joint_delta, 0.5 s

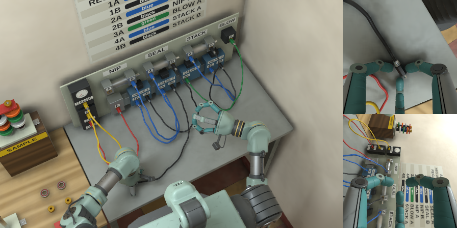R joints 6 12 29 112 113 -88 -6, 497 -250 305, 71 71 0, 29 -29 91, 29, tips 0 -23 133, 19 11 132, -19 11 132. L joints 44 11 -71 76 74 -103 82, 473 29 1, 5 1 -100, -98 18 -5, 30, tips 0 22 133, 21 -12 133, -20 -12 133. Torso joints 510. Base. Camera -254 172 1761, 46 -21 -86, -42 -91 -1

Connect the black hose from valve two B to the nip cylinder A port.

R500500500500500500500501t500500499i501500500m499501500 L493505497513496499508480t500493496i487508493m512508493 B500500500
